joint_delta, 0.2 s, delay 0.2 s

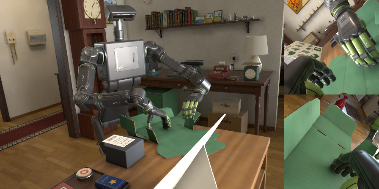R joints 45 28 -51 85 77 -72 -49, 474 -67 17, 0 0 -100, 5 100 0, 72, tips 15 3 124, 21 91 125, 5 89 125, -12 91 122, -27 93 108. L joints 47 35 -54 79 104 -43 -63, 556 69 65, 22 -39 -89, -26 86 -44, 39, tips 16 -20 124, 21 -74 126, 4 -74 125, -12 -75 122, -28 -76 109. Torso joints 421. Base. Camera 1386 -717 490, -82 52 -25, 55 83 -7

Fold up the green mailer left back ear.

R499496493490493499500504t500500500i501500500m498506502r500500500l500500500 L519448466491437530565497t501497500i500500500l500500500 B500500500
